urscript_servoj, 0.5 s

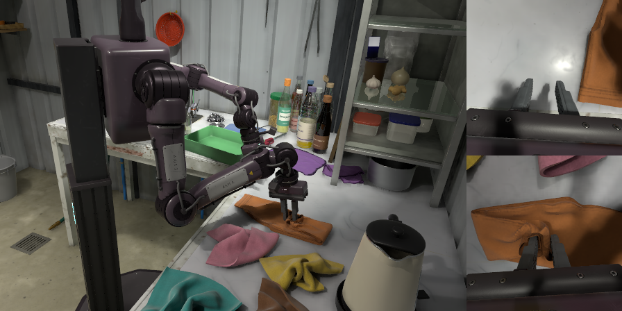R joints -5 16 -2 112 32 -102 119, 435 -332 32, 12 -15 -98, -56 81 -19, 20. L joints 71 13 -88 91 -65 -26 108, 470 -93 68, 23 -29 -93, -77 -64 1, 34. Torso joints 719. Camera -192 -1083 676, 44 80 -42, 89 -46 5
servoj([-0.0823, 0.2714, -0.0385, 1.9584, 0.5519, -1.7756, 2.0754]) # right
rq_move(209) # right
servoj([1.2475, 0.2327, -1.5371, 1.5812, -1.1425, -0.4558, 1.8810]) # left
rq_move(176) # left
set_torso([0.719])

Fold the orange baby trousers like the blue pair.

servoj([-0.1101, 0.2761, -0.0729, 1.9943, 0.5627, -1.7946, 2.1072]) # right
